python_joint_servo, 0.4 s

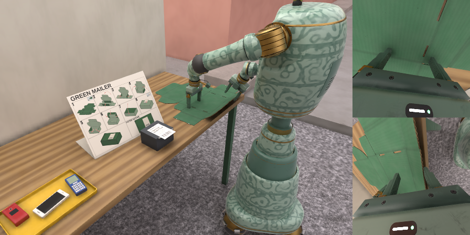R joints 12 18 -59 118 30 -114 6, 329 -66 59, 46 0 -89, -89 -1 -46, 62. L joints 69 12 -102 60 96 -75 77, 496 84 15, 1 0 -100, -1 100 0, 99. Torso joints 410. Base. Camera -296 1218 764, 54 -66 -53, -78 -63 -2
right.servo_j([0.210, 0.323, -1.024, 2.064, 0.527, -1.981, 0.112])
right.gripper.move(0.062)
left.servo_j([1.209, 0.202, -1.782, 1.054, 1.681, -1.309, 1.339])
left.gripper.move(0.099)
torso.move(0.410)
base.move(0.000, 0.000, 0.000)

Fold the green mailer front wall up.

right.servo_j([0.367, 0.170, -0.791, 1.839, 0.900, -2.162, -0.005])
right.gripper.move(0.061)
left.servo_j([1.187, 0.187, -1.789, 1.021, 1.667, -1.293, 1.310])
left.gripper.move(0.100)
